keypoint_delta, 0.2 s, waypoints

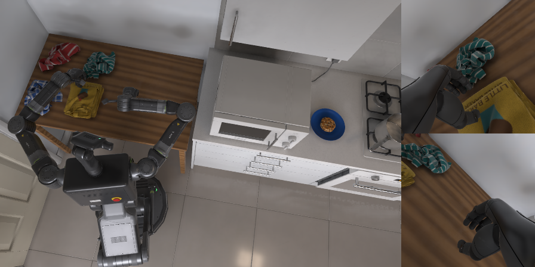R -326 1489 729, 0 100 5, -1 -5 100, 30, tips 15 24 124, 21 69 125, 4 69 125, -12 69 122, -27 72 109. L -625 1544 864, 0 100 0, -16 0 -99, 41, tips 15 -19 124, 21 -75 126, 4 -75 126, -12 -76 122, -28 -77 110. Base. Camera 2441, 5 94 34, 100 -5 0

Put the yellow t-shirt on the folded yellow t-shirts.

R500500499500500497499499506t500500500i500500500m500500500r499499500l500499500 L495533499501500505499500496t500500500i500500500r500500500l500500500 B499500500
